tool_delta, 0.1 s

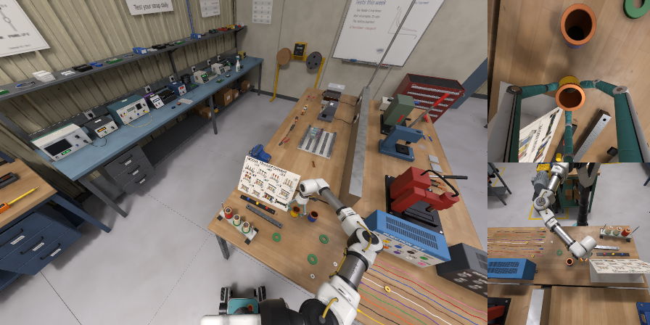R 365 1073 540, 0 100 0, -63 0 -78, 51, tips 0 -29 198, 29 16 199, -31 17 199. Base. Camera 1137, 0 73 68, 100 1 0

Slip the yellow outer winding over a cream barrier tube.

R476527461500500500485t500513497i477489494m522490495 B500500500
